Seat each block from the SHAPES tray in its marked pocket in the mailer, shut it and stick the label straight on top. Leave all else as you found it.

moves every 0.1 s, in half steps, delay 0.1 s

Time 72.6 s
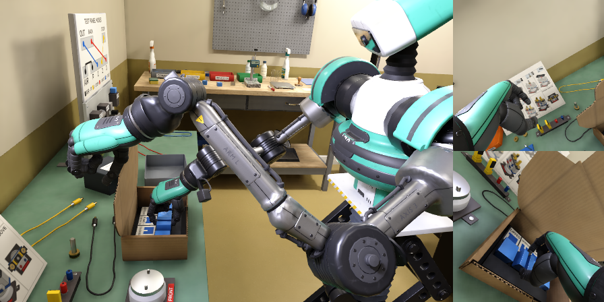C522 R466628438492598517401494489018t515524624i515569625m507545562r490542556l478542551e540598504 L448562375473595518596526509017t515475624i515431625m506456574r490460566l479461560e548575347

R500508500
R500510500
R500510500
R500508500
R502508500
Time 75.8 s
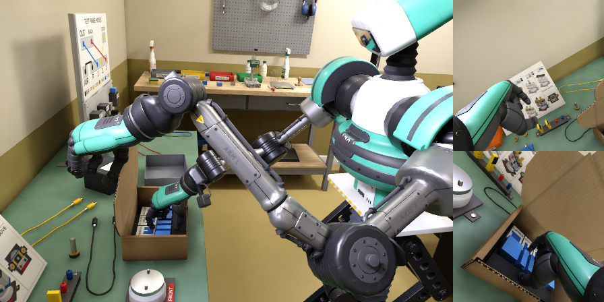C522 R467631438493598517401494489033t515513624i515578625m507543574r490540565l478539558e540598504 L448562375473595518596526509017t515475624i515431625m506456574r490460566l479461560e548575347

R501444524486506500500t500503500
R505432538480508501500
R509430553474510500500t499504499
R513430565469508498500
R512432573467506498500
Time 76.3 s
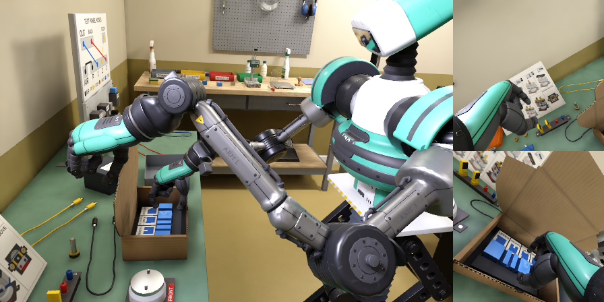C522 R468615447493600499400493497031t515515624i515578625m507543574r490540566l478539559e544598515 L448562375473595518596526509017t515475624i515431625m506456574r490460566l479461560e548575347

R510436575468506500500e534492570
R504444570470506500500
R498452561473504498500
R494464547479502497500
R494476533486502500500
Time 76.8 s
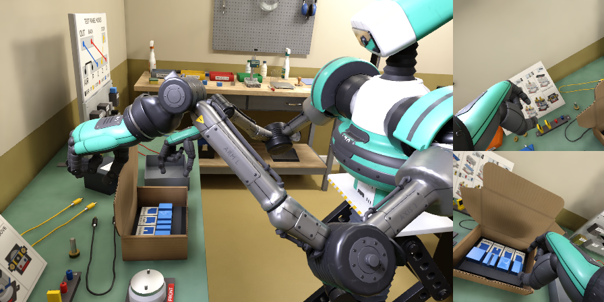C522 R470600463493596474400493503030t515515624i515578625m507543574r490540566l478539559e551596528 L448562375473595518596526509017t515475624i515431625m506456574r490460566l479461560e548575347

R496488517
hold
hold
hold
B501501499
B502503497
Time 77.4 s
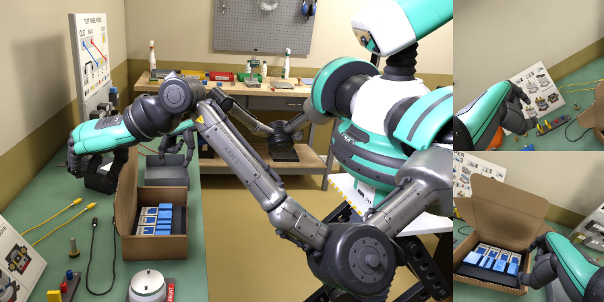C522 R469597467492594468400493504030t515515624i515578625m507543574r490540566l478539559e553596531 L448562375473595518596526509017t515475624i515431625m506456574r490460566l479461560e548575347

B502504497
hold
hold
hold
hold
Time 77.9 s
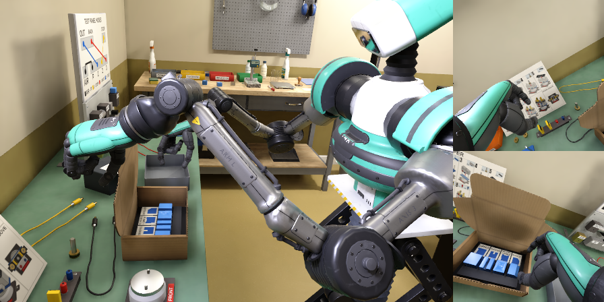C522 R468597466492594468400493505030t515515624i515578625m507543574r490540566l478539559e553596530 L447562374473595518596526509017t515475624i515431625m506456574r490460566l479461560e547575346

hold
hold
L501496518498498502500t500497500i500501500
L500490540497498505500t500496500i500504500
L499486565493496505500i500502500
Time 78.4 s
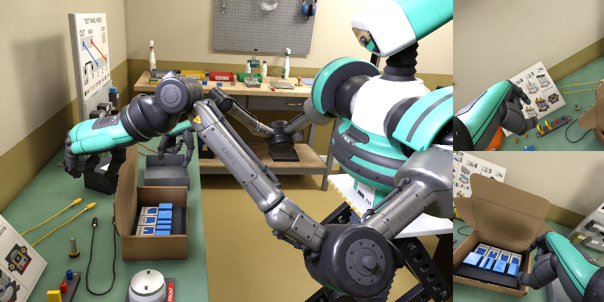C522 R468597466492594468400493505030t515515624i515578625m507543574r490540566l478539559e553596530 L447561377472594517596527509016t515474624i515431625m506456574r490460566l479461560e546575348

L500484583491494507500t501486496i502513497m500500498r500499498l500500498
L501484593493494507500t500499500i499500500m500501500r500499500l500500499
L502486599493496507500t501490498i501509498m500500499r500500498l500500499
L504488600495496505500t500507502i499495502m500500501r500500501l501500501
L507492602499498504500t500505501e475480540
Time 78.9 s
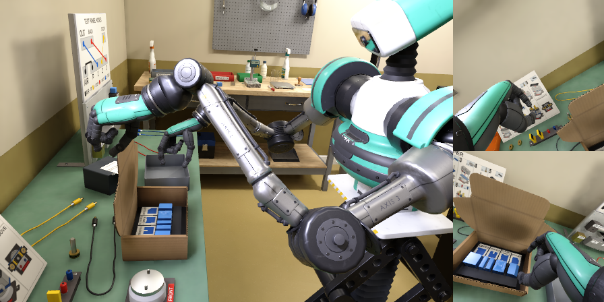C522 R468597467492594468400493505030t515515624i515578625m507543574r490540566l478539559e553596530 L446557400465593509594533512002t516465623i516439624m506457573r490460565l478461559e539573360

L506500600502502500500r500500501e477464522
L502506597505504495500e477462525
L493512590509504493500e480474543
L486520583511504490500
L483528561509502491500
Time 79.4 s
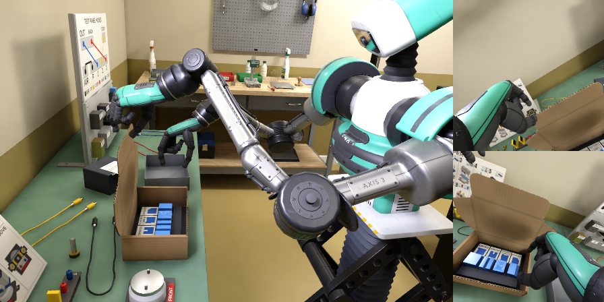C522 R469597467492594468400493505030t515515624i515578625m507543574r490540566l478539559e553596530 L446559427469594514595530512011t515472624i515435626m506456574r490460566l479461560e534566371

L485530538507502495500
L488530518
L491528507
L493528505
L493526505
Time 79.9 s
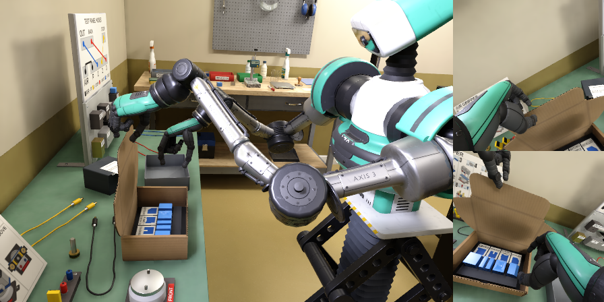C522 R468597467492594468400493505030t515515624i515578625m507543574r490540566l478539559e553596530 L443567435472594518596526512011t515472624i515435626m506456574r490460566l479461560e534568375

L496516503
hold
hold
hold
hold
Lt500497500i500503500
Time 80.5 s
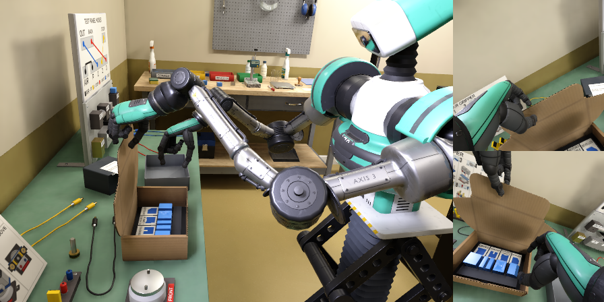C522 R469597467492594468400493505030t515515624i515578625m507543574r490540566l478539559e553596530 L442570435472594518596526512011t515472624i515435626m506456574r490460566l479461560e534569376

Lt500495500i500505500
Li500506500
Lt500496500i501506500
Lt500496500i501506500
Li501506500
Lt499496500i500506500
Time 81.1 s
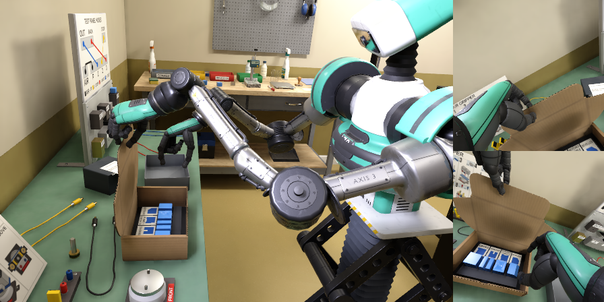C522 R468597467492594468400493505030t515515624i515578625m507543574r490540566l478539559e553596530 L442570435472594518596526512001t516466624i516442626m506456574r490460566l479461560e534569376

Lt499496500i500505499
Lt499496500
L504500501499500504500t500495499i501507498
L509500505499500508500t502482493i504520492m500500498r500500498l500500498
L511502505499500510500t504471485i506532483m500500497r500500497
